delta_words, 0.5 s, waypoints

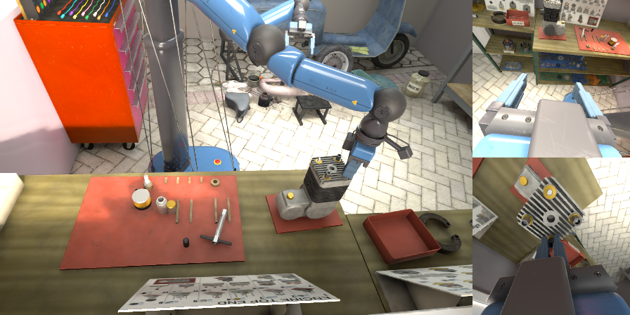R 359 567 509, 0 100 0, 43 0 90, 12. L 301 526 1113, -3 54 -84, -100 0 4, 94. Base. Camera 803, 6 72 69, 100 -8 0

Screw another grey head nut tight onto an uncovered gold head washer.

R left 1 up 1 ccw 6 open 15 L right 0
